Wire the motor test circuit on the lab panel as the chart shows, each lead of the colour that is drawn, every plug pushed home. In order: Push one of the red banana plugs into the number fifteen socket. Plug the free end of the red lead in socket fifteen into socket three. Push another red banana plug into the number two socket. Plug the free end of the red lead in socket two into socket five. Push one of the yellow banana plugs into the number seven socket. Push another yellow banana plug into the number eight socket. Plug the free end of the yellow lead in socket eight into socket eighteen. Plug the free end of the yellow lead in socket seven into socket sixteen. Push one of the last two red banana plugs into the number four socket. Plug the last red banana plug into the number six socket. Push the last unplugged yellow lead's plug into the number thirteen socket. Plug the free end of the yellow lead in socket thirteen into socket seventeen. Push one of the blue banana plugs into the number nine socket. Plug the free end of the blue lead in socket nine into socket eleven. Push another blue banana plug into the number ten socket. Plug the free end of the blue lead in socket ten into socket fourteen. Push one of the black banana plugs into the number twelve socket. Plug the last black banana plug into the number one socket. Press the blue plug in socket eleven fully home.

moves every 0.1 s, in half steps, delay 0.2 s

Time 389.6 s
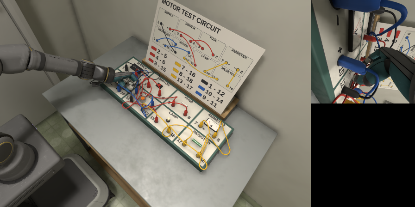C557 R486671375564561454560497580015t514520605i513558605m505536562e395592335

R462452534t499501499
R456436539t499501499
R451418541t499501499
R452402535
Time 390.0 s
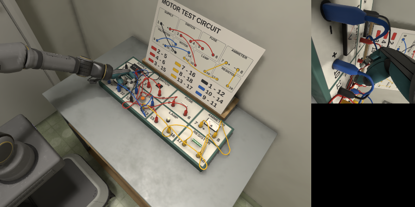C557 R483667378564561454560497580014t514520605i513557605m505536563e394591333

R451386515504500506500t500501500
R451380487507500512500t500496501i500504500
R437394448515500525500t500491501i500509500
R427418420518498533500
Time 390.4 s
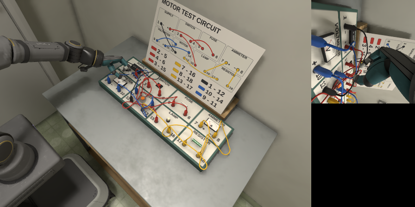C557 R476654383564562454560497580013t513521604i513557605m505536563e391587327

R425444411520498535500
R435464422518500533500
R457480447
hold
